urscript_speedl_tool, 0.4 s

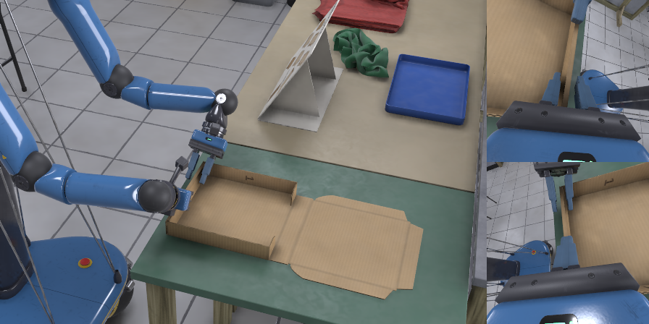R -128 1153 1373, 20 63 75, 95 6 -30, 0. L -98 1184 1493, -33 68 -65, -94 -17 29, 30. Base. Camera 1999, 2 60 80, 100 -3 0

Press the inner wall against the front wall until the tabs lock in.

speedl(in_tool([0.000, 0.000, 0.000, 0.00, 0.00, 0.00]), a=5) # right
rq_move(254) # right
speedl(in_tool([0.002, -0.004, 0.001, 0.00, 0.00, 0.00]), a=5) # left
rq_move(173) # left
set_base([0.000, 0.000, 0.000])
